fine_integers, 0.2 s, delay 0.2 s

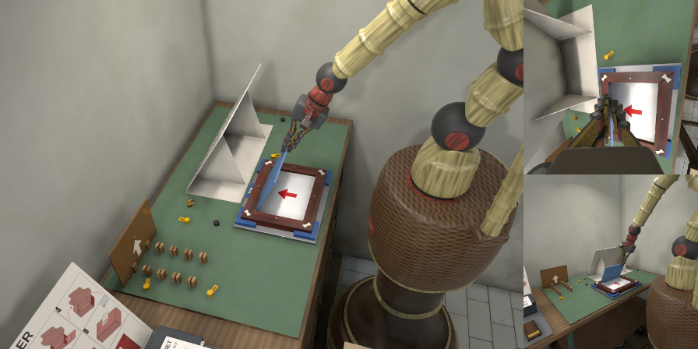R 444 -173 174, 38 -14 -91, -86 32 -40, 3. Base. Camera 576 845 1035, -3 -72 -69, -100 7 -3
44444,-17336,17396,-16341,23508,-4983,324,0,0,0

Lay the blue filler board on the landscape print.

44781,-17054,17172,-16346,23505,-5036,2724,5,-12,-2
